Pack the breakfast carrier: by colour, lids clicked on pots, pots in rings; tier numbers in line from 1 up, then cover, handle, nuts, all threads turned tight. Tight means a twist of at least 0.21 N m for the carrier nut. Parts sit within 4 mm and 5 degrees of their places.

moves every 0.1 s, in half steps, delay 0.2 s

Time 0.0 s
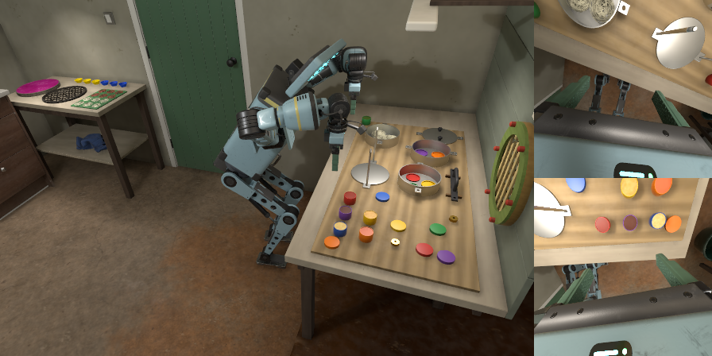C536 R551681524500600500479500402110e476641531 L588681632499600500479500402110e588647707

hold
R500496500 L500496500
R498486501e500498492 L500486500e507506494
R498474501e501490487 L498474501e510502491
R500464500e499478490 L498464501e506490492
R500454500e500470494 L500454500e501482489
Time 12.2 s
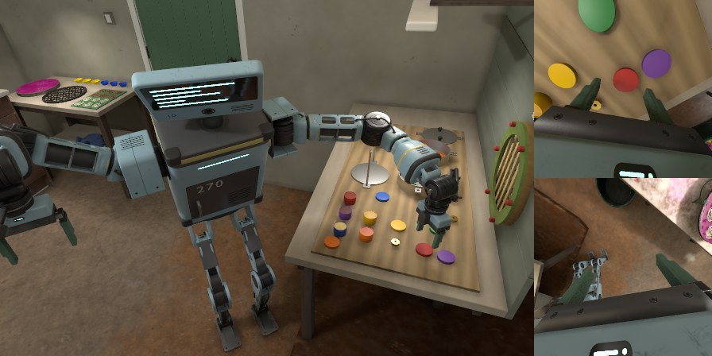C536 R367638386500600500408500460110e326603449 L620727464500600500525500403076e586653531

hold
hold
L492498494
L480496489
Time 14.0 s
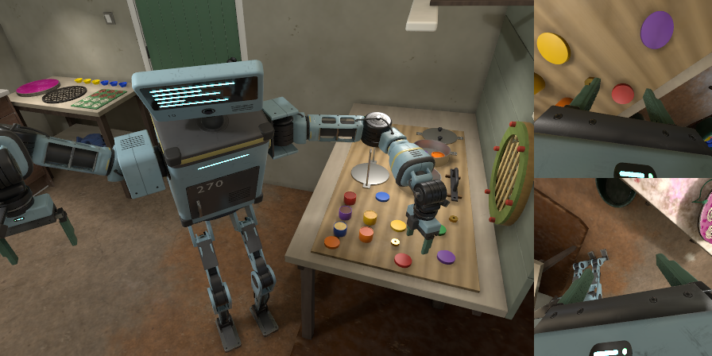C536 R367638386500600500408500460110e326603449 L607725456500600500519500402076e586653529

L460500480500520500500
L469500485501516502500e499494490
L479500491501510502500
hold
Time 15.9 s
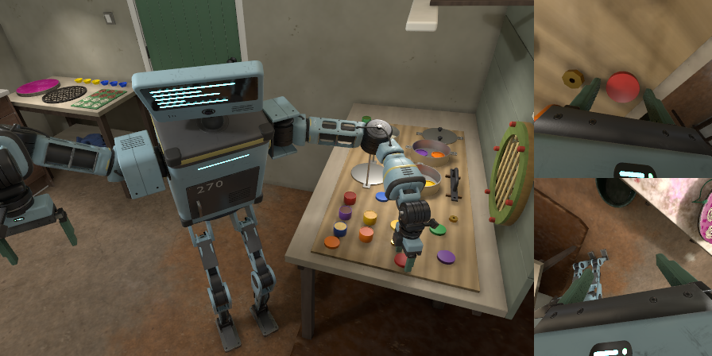C536 R367638386500600500408500460110e327603449 L598740452499600500504500400076e585657523

hold
L500502500500500500460
L500502500500500500460
L501500502500500500460
L501500502500500500460
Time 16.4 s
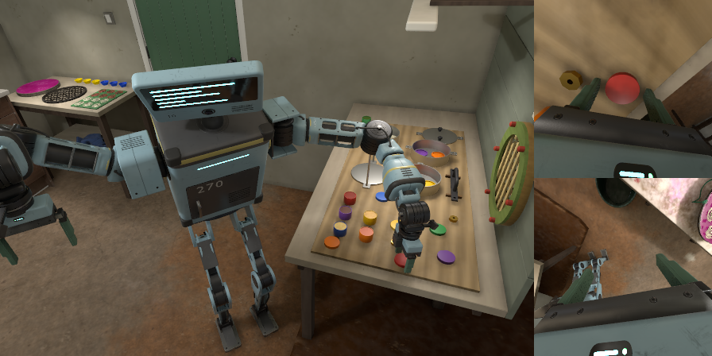C536 R367638386500600500408500460110e326603449 L598740452499600500504500400063e585658523

L500498500500500500490
L500488500500500500490
L499476502500500500490
L496464518500498500500
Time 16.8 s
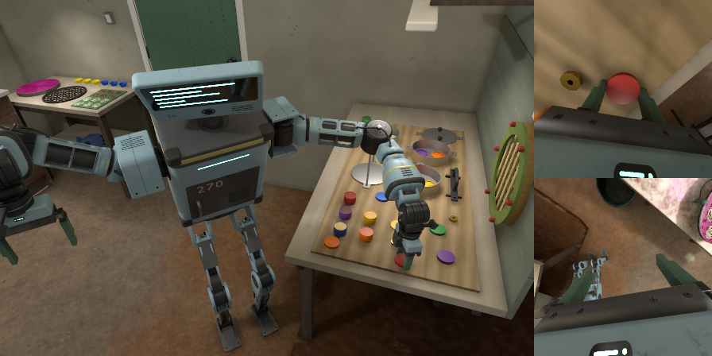C536 R367638386500600500408500460110e327603449 L598740452499600500504500400055e585657524

L491458537500496500500
L484466564500494500500
L478476589500494500500
L477482601500494500500
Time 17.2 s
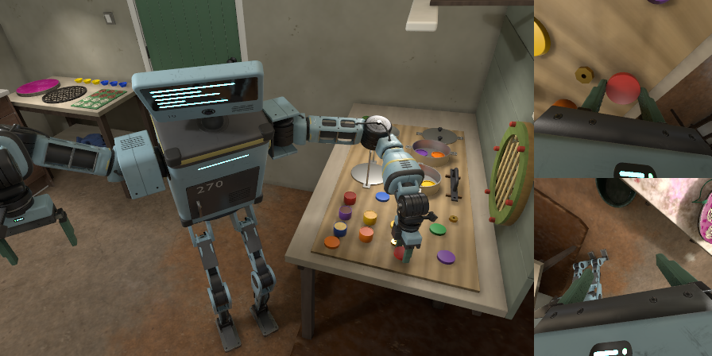C536 R367639386500600500408500460110e326603449 L596732458500600499506499400055e586654534

L475484604501492502500
L473484604502492501500
L473484604502492499500
L475484604500494500500
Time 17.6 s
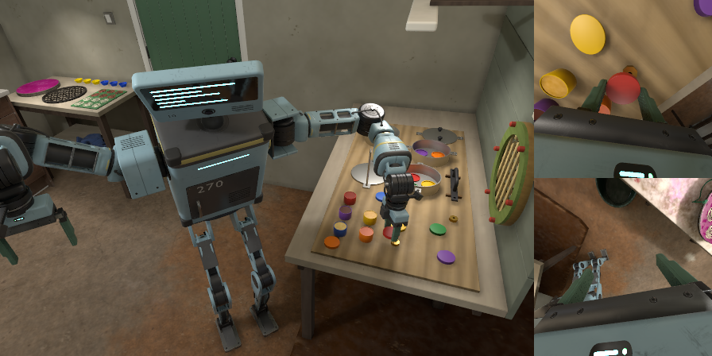C536 R367638386500600500408500460110e326603449 L591728480500600499511499401055e583652557

L475484604501494502500e454496603
L473484604502492501500e447500597
L473484602502492501500e436502597
L473482604500492500500
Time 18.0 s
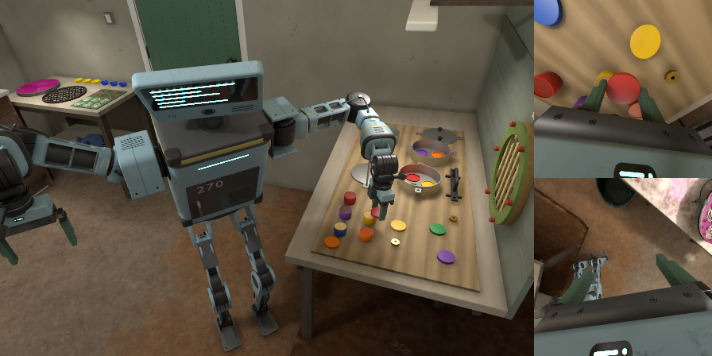C536 R367639386500600500408500460110e326603449 L585724502500600500516500401055e572651580

L473484604500492500500
L477484595500494500500e418490575
L480488582502494501500e427492560
L487490559e445494541
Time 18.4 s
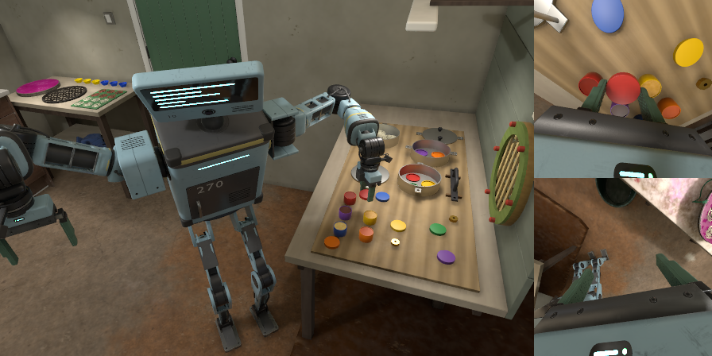C536 R367638386500600500408500460110e326603449 L580720525500600499522499402055e555649599

L491494536
L496498516
L499500504500498500500
hold
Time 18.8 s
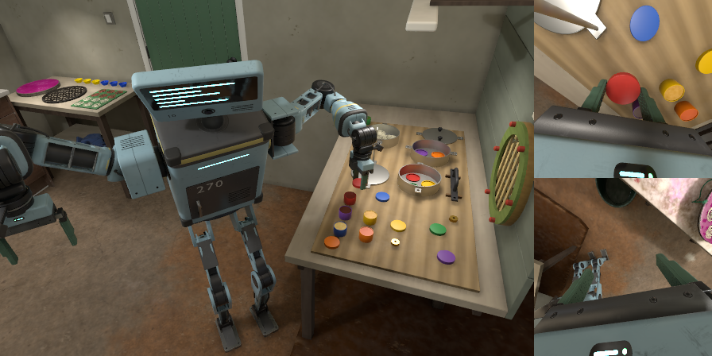C536 R367638386500600500408500460110e326603449 L577718536500600500524500403055e546648605

hold
hold
L493506496
L481516492
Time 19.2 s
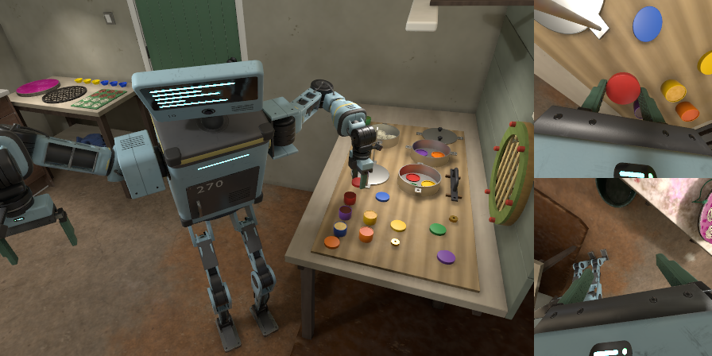C536 R367639386500600500408500460110e326603449 L577718536500600500525500403055e546648605

L468532490
L460546488498498501500e505506497
L471550491e507510496
L486548495e511510493
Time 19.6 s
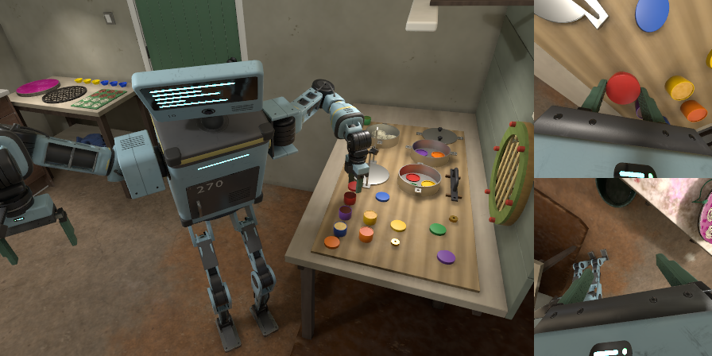C536 R367638386500600500408500460110e326603449 L570725534500600500526500403055e547648605

L496540499e512508491
L500532500e511504493
L500526500e510506491
L500534500
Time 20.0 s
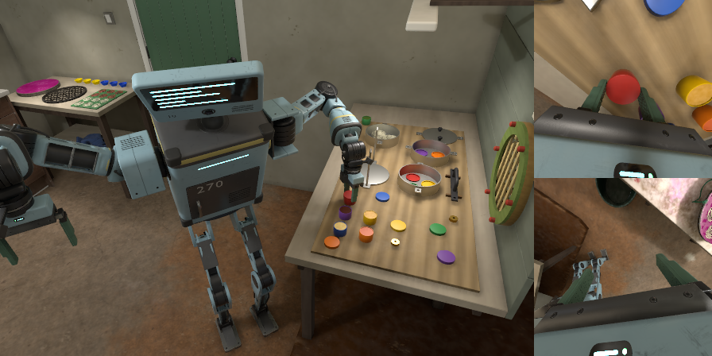C536 R366638386500600500408500460110e326603449 L569732534500600499526499403055e549650603

L500528500
L501518502
L501502502
L502484501
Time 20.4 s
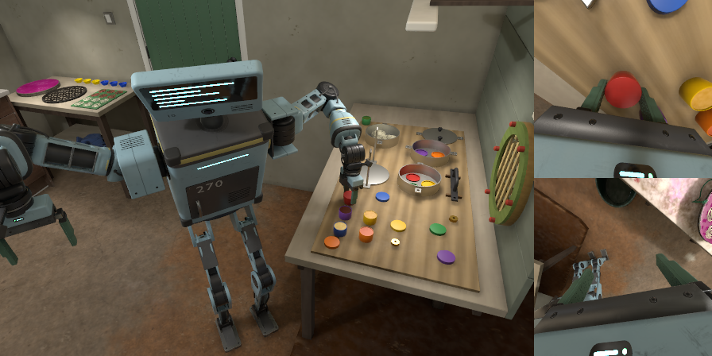C536 R366639386500600500408500460110e326603449 L568735534500600499526499403055e550650603

L504450501e484492510
L507422502e477490514
L518424506e479494514
L529442507
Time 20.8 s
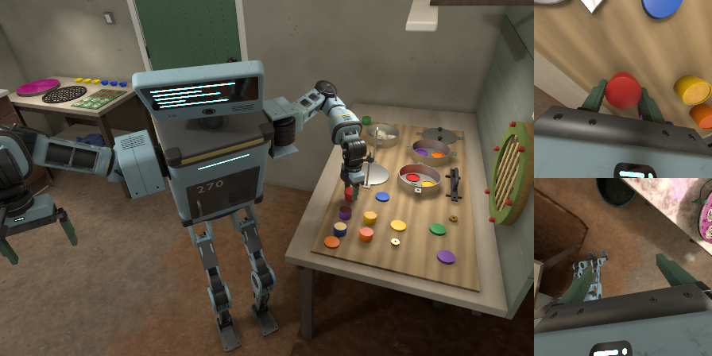C536 R367638386500600500408500460110e326603449 L570726534500600499526499403055e547648605

L531468506
L527488507
L518498506
hold
